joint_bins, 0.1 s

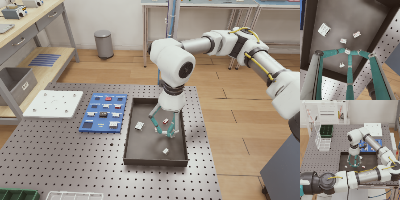R joints 114 82 -97 119 -84 97 45, 402 -341 929, 1 0 -100, -99 12 -1, 14, tips 0 -26 200, 5 4 200, -7 4 200. Torso joints 263. Base. Camera 452 94 1482, 3 -74 -67, -100 -4 1

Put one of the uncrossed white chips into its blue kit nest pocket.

131 129 131 129 121 128 127 0 128 128 128 128 128 128 128 128 128 128 128 128 128
